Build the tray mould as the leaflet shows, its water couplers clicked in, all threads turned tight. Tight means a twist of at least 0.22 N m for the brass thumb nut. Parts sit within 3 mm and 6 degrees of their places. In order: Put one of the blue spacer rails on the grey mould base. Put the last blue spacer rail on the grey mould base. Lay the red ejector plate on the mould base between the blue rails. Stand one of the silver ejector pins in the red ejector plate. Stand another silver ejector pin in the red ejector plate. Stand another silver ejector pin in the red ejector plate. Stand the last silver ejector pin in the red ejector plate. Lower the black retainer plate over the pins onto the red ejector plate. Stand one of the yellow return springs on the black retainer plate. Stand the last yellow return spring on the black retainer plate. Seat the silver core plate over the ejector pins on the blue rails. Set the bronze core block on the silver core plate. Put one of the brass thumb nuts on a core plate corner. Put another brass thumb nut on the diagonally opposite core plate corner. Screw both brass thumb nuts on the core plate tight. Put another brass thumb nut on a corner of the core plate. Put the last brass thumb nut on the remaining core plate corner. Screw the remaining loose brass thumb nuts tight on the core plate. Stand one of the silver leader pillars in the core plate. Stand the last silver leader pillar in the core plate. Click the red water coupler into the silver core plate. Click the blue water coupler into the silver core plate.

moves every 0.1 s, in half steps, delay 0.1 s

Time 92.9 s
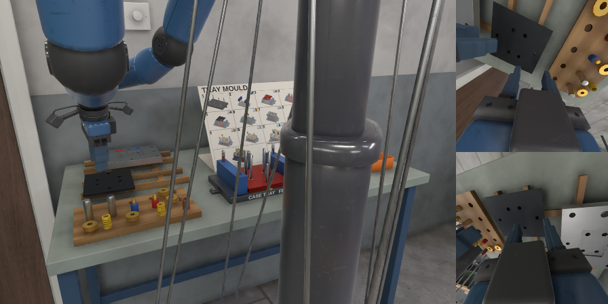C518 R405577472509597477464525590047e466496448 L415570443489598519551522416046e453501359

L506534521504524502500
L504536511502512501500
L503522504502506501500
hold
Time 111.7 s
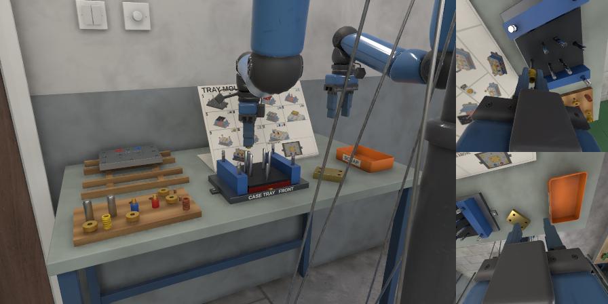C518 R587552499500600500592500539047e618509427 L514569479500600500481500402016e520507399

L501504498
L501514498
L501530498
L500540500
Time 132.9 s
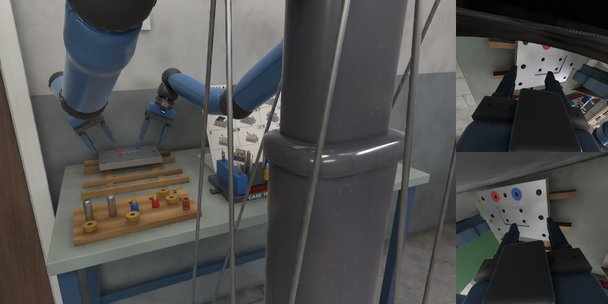C518 R429577518463591485585540534060e506534469 L394577504538591514585459533060e417525430

hold
hold
hold
hold
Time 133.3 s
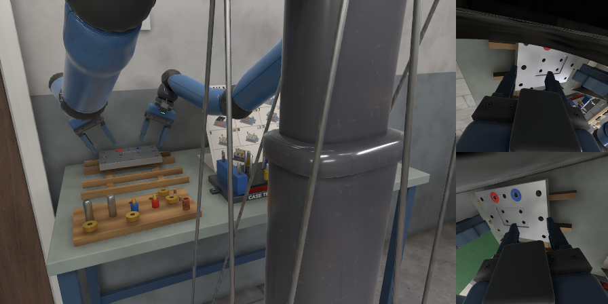C518 R429578518463591485585540534060e506534469 L394577505538591514585459533060e417525430

R504522500 L499522497
R506544501 L500544496500498500500
R504546502 L500548496
R501536503 L500536500
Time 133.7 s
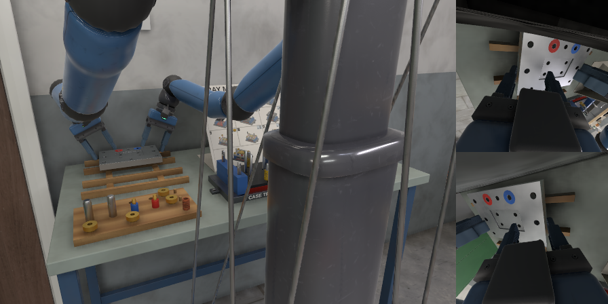C518 R430584518463592484585540534060e506535469 L394584504538591514585459534060e417525430

R500520500 L500520500
R501508498 L502508501502500501500
R495502496 L506502501
R489500495 L512500503
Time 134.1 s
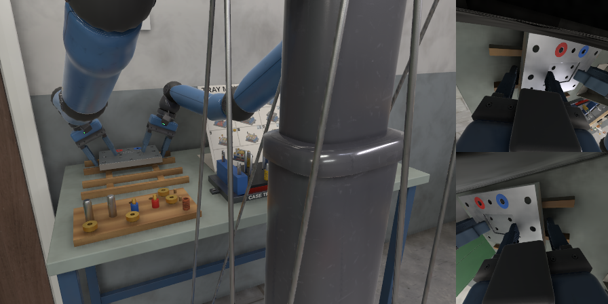C518 R430588518463591484585540534060e507535469 L394588504538591515585459534060e417525430

R487498496 L513498506
R488498497 L511500505
R489498495501500503500 L511500505
L512498503
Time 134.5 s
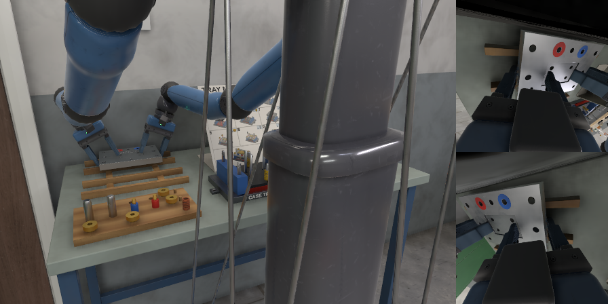C518 R428588518464592485586539534061e505534469 L396588505537592515585460534061e418526429

hold
hold
R492494494
R492486494e498490499 L512490503e501488503
R492474494e498476499 L512476503e501474503
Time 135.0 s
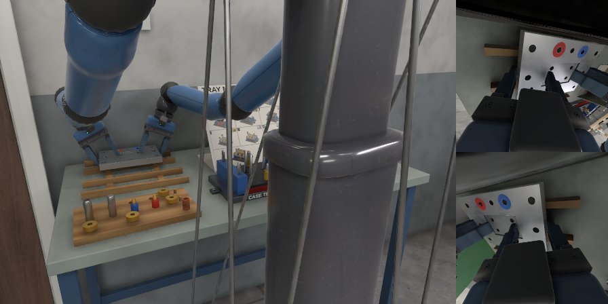C518 R428588518464592485586539534061e505534468 L396588505536592515585461534061e418527429

R491456496e497462501 L509458504e499460502
R492440494e497456501 L510444503e499456502
R493430492e497454501 L511434501e502456501
R493436492e498454499 L511438501e502456501
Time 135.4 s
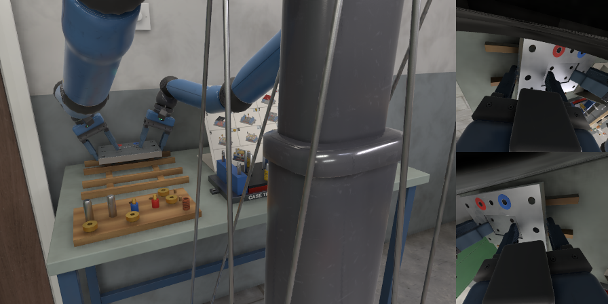C518 R428582518464592485586539534061e505527469 L396582505537592514585461534061e418520430

R490442493e498454499 L510444503e501454503
R490446493e497456501 L510448503e501456503
R492446494e497456501 L510448503e501456503
R492448494e497456501 L512450503e501456503
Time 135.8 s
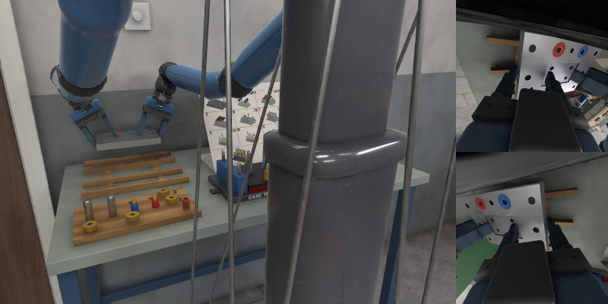C518 R428569518464592485586539534061e505515468 L396569505537592514585461534061e418508429

R492446494e497456501 L512450503e501456503
R492446494e497456501 L511450501e501456503
R490454493e498456499 L510458503e499454502
R490470493e498468499 L510474503e499466502
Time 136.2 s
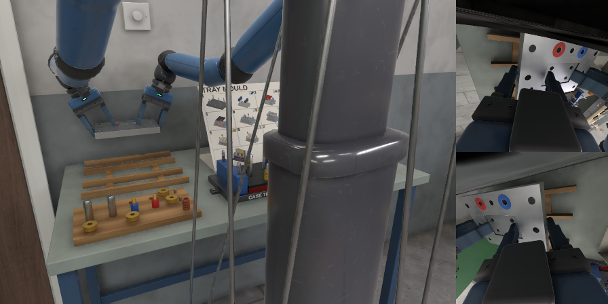C518 R428561518464592485586539534061e505508468 L396561505537592514585461534061e418501429

hold
hold
hold
hold
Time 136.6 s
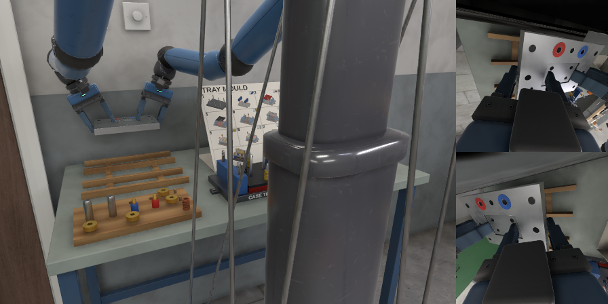C518 R428559518464592485586539534061e505504468 L396559505537592514585461534061e418497429

hold
R499494470500508504500 L514496489502510496500
R504502446500518504500 L517504475502518496500
R507510426500524504500 L519512460502526496500
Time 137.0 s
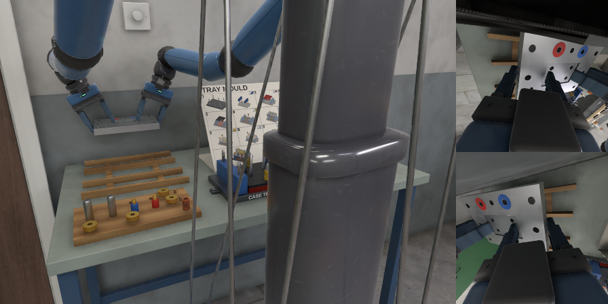C518 R429560516463592486586539532061e506507467 L396559504537592513586460532061e418497429

R508510415500528504500 L522514455502530496500
R510512411500530504500 L524518451502532496500
R510514411499530506500 L525518452502532496500
R507514412499530506500 L525520452502532496500
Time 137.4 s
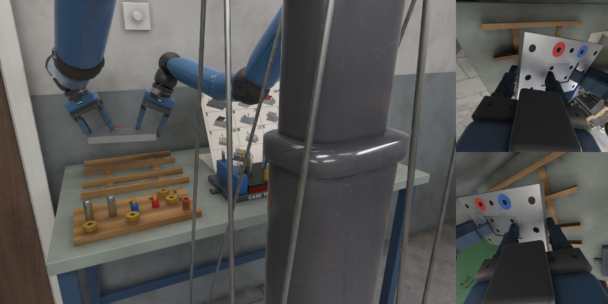C518 R432565500462592495591538513061e515522451 L398564495539592506591460514061e420503425

R507514412500530504500 L526520450501532498500
R504516413500530504500 L528522451499532497500
R503516415500532504500 L529522450500534496500
R503518415502532505500 L529526450500534496500
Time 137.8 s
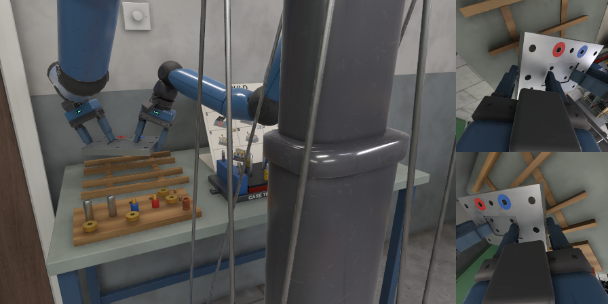C518 R436571481462592503592538492061e524532437 L401570485539592497592461492061e423510420

R503520417501530507500 L531530450500532496500
R501526425501528507500 L530534452499530497500
R498530435502524505500 L528536456499526497500
R497530456502516505500 L522538468497518496500
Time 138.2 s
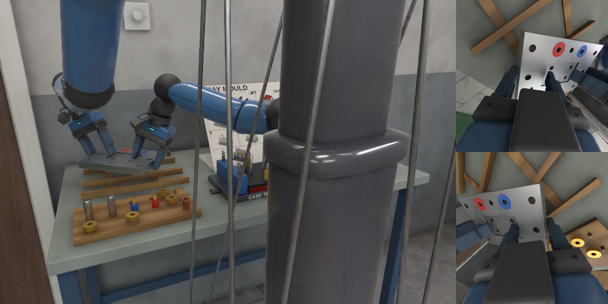C518 R438578464463592513587539471061e533536426 L405577475537592488587461471061e427517415

R493524479500508504500 L516534481497510496500
R490508493500504504500 L512518490
hold
R490488502
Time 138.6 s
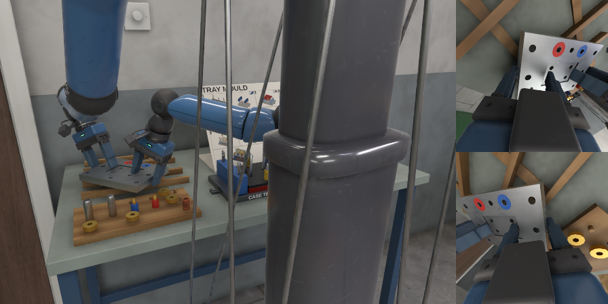C518 R439586457465592515585538463061e536537423 L407585471536592484584461464061e429519413

hold
L512496494
R490494502 L509504495
R489502504 L509512495
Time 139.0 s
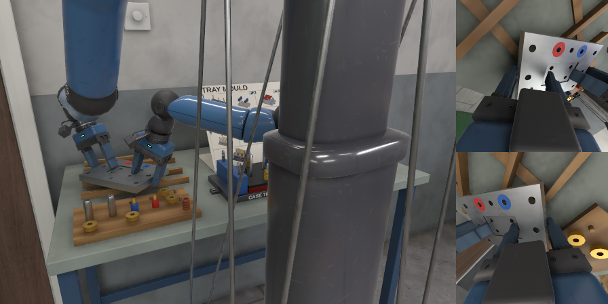C518 R439586457465592515585538463061e536537423 L407585471536592484584461464061e429519413

R489506504 L509514495
R492506503 L509514495
R497498501 L505506498
R503494499 L500500500
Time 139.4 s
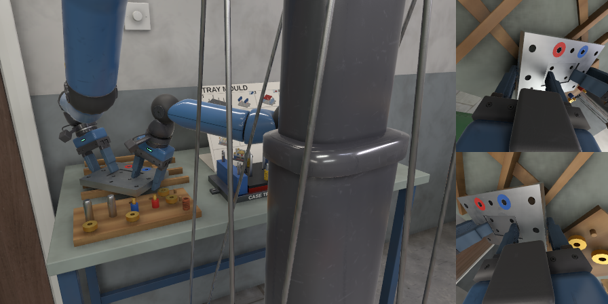C518 R439589457464592515585539463060e536537423 L407588471536592484584461463061e428518415

R509494495 L493498501
R512492494 L489492504
R508474497 L492472503
R502456501500498500500 L496456500501498498500
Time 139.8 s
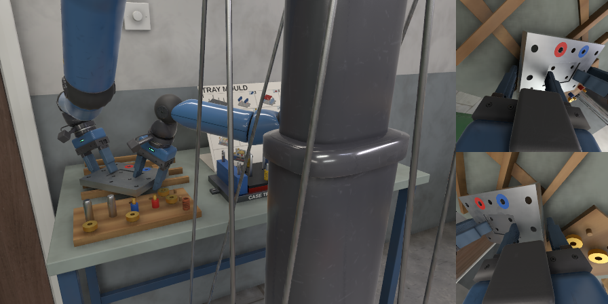C518 R440588456463592516584540464060e538538422 L406588471537591484584459464060e427516416

R501458507500490500500 L499458493500490500500
R503470512500480500500 L499470484500480500500
R502482519500472500500 L501482480500472500500
R500490522500466500500 L502492479498468499500
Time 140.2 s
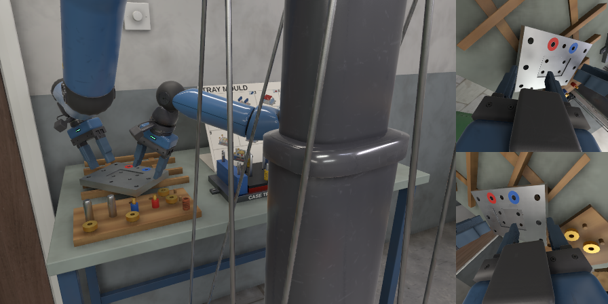C518 R441580458462591513587540470060e538538423 L405580470538591487587460470060e428519412

R499496524500464500500 L500496478498466499500
R498498523500466500500 L502498479501464498500
R497498521500466500500 L504498478501464498500
R495498520500464500500 L506498478500466500500
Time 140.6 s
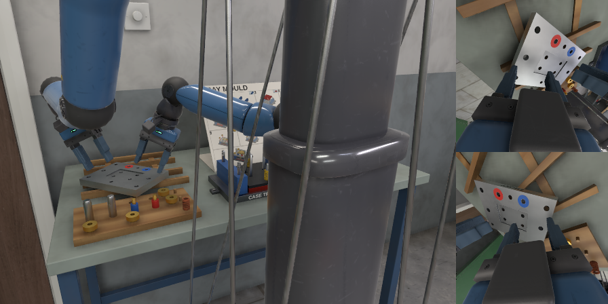C518 R441578463460591503591541494060e535537426 L405578465541591497591459494060e430525404

R495500520500464500500 L506498478500466500500
R492498521500466500500 L508500479500464500500
R491498518500466500500 L510500480500464500500
R489498517500464500500 L511500483500466500500
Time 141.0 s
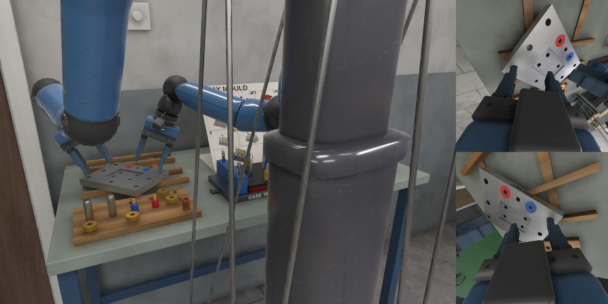C518 R439578467460591492589541518060e531535431 L406578460540591509589459518060e435531395

R489498517500464500500 L512498484500466500500
R489498514500466500500 L512498484500466500500
R487498514500466500500 L513498486500466500500
R487498514500466500500 L513498486501466498500
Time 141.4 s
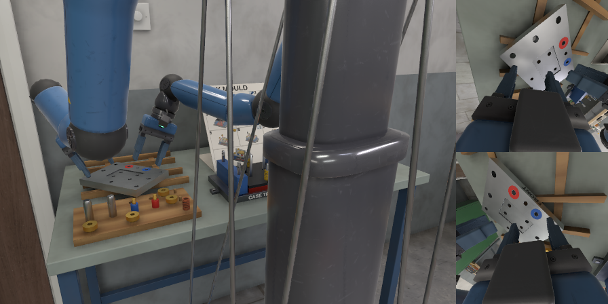C518 R436578471465591480580541544060e522530439 L409578456535591520580459544060e442536385

R485498513500466500500 L515500487501464498500
R486498511500464500500 L517500488500464500500
R485498508502464501500 L516498490500466500500
R485498508502466501500 L515498492500466500500
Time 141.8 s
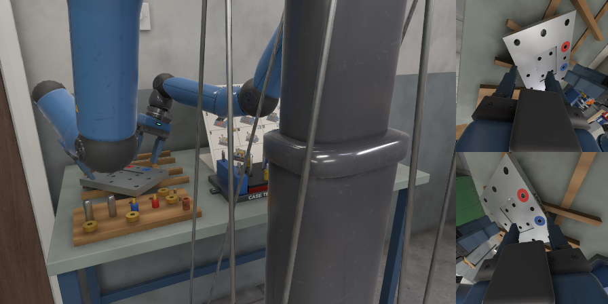C518 R434578474470591472567541562060e516526444 L412578454530591528567459562060e448538379

R486498506500466500500 L517500493500466500500
R484498506500466500500 L518500495500466500500
R485498504501466498500 L517498497500466500500
R486498502501470498500 L512498497500470500500
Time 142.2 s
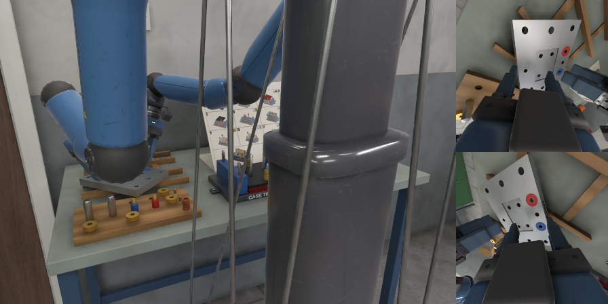C518 R430578475478591465548541577060e508519450 L416578452522591535548459577060e454539372

R490498502500482500500 L508498497500482500500
hold
hold
L500500500
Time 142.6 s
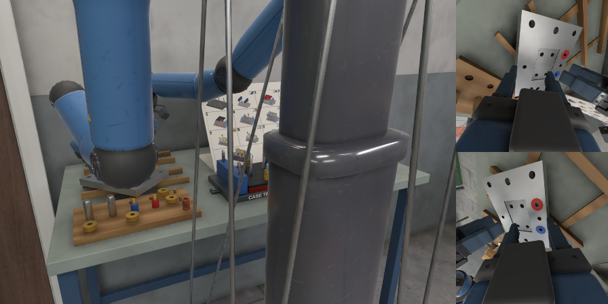C518 R428578476484591462536541584060e503513453 L418577452516591537537459584060e457540369

R500502500 L500504500
R500522500 L500522500
R500540500 L500542500
R500544500 L501546498
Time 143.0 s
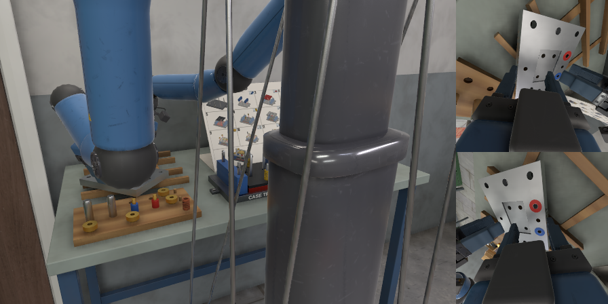C518 R428581476484591462536541584060e502513453 L418581452516591537537459584060e458540369

R499536502 L501536498
R500522500502500501500 L500522500
R500508500 L502508501
R500506491 L505502504
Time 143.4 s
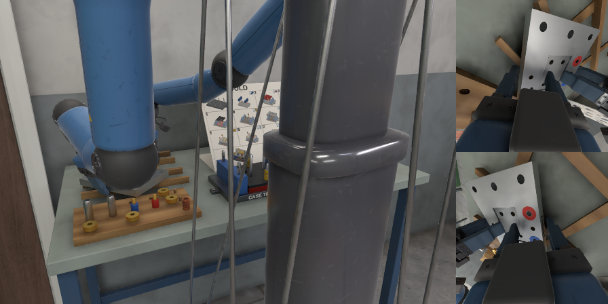C518 R428587476484592463536540584059e500511454 L418588452516591537537459584060e458540368

R498504486 L505500509
R495506482 L505498513
R496506480 L504498515501500498500
R497508483 L502498514
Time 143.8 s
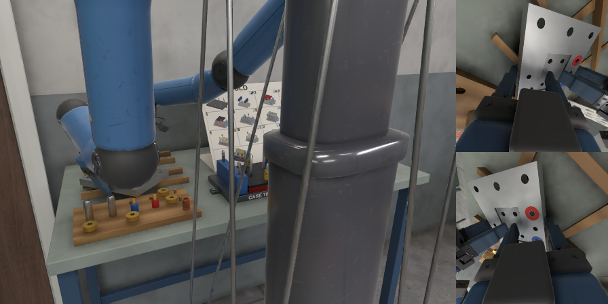C518 R427587475484592464536539585060e500511453 L419588453516592536536460584061e458540369

hold
R499506484 L501496512504500500500
hold
hold
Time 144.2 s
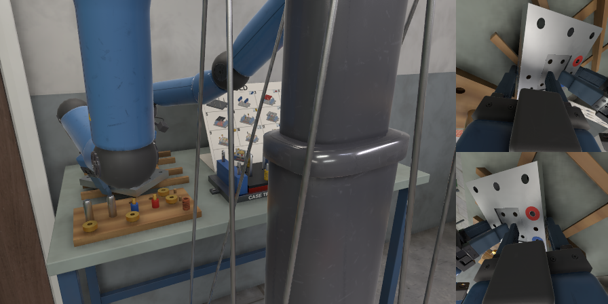C518 R427587475484593466537538585061e501512453 L419588453516592535536461585061e457540369

R499482484 L501472512
R500458482 L501448512
R503444479495504502500 L505436507506504501500
R514446471495508502500 L513442500506510501500
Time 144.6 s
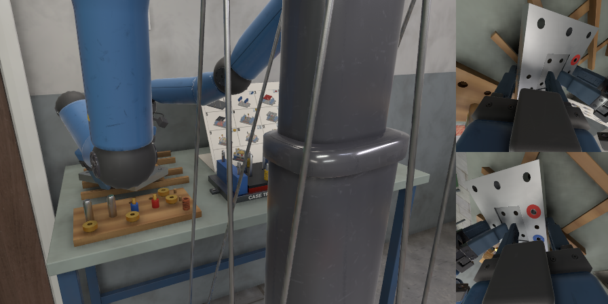C518 R427582474484592465538538584061e502514451 L418583453517592535537461585061e457540369

R529460459494514504500 L525458490505516498500
R539476448494522504500 L532472480505522498500
R549488439495528502500 L540484477507530499500
R555492438496532503500 L544490477507534499500
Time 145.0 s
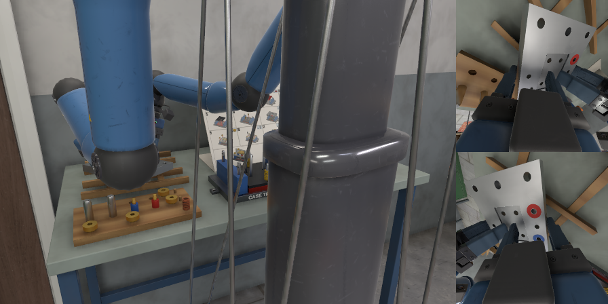C518 R437576467479592468552538576061e516527442 L424576447522592532551461577062e459540367

R557492443496534505500 L549492482505536498500
R558492450496534505500 L550492489505536498500
R556492458496534505500 L552492498505536498500
R552492465496534505500 L553492506504536497500
